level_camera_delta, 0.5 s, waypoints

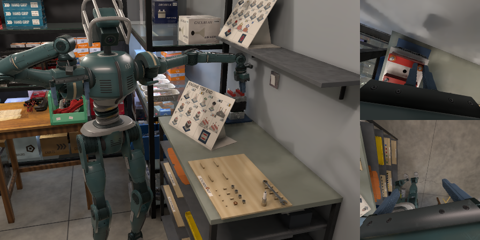R -410 424 1175, 0 100 0, -82 0 -58, 110. L 407 637 1970, 18 98 6, 38 -1 -92, 15. Base. Camera 842, 0 40 92, 100 -1 0

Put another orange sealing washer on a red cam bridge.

R500500500 L500503500500500500510 B500500500
